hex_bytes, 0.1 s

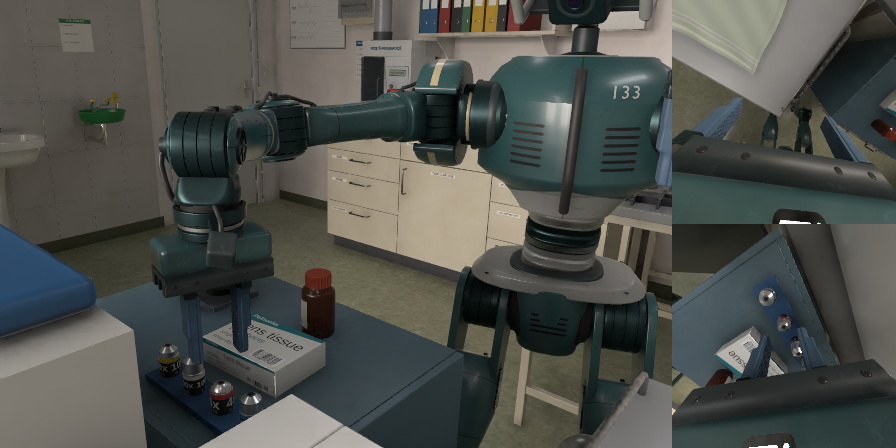R -122 292 518, 0 100 -1, -85 -1 -52, 37. L 341 97 449, 0 100 0, -92 0 38, 110. Base. Camera 381, 0 30 96, 100 0 0

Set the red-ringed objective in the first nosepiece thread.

80580387C800800800A8D800800800800800800000800800800
